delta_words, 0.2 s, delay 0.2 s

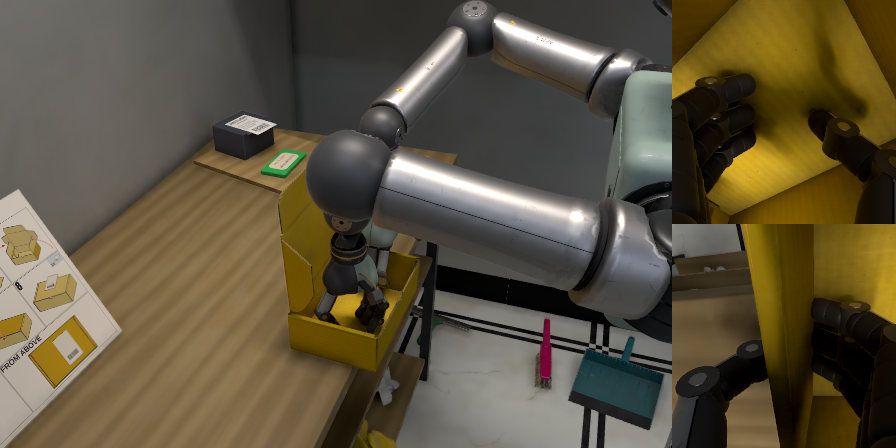R 71 774 1047, 3 100 7, -38 7 -92, 15, tips 0 -7 142, 23 26 145, 0 26 146, -23 26 146. L 12 779 901, 1 100 1, -91 2 -42, 37, tips 0 27 143, 23 -28 146, 0 -28 146, -23 -28 146. Base. Camera 799, -1 54 84, 100 2 0

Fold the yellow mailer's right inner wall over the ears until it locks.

R left 1 up 1 near 1 tipaway 0 close 15t500526484i500485497m500484495r500484495 L right 1 down 10 near 3 tipaway 0 open 7t500504502i500498501m500499501r500499501 B500500500
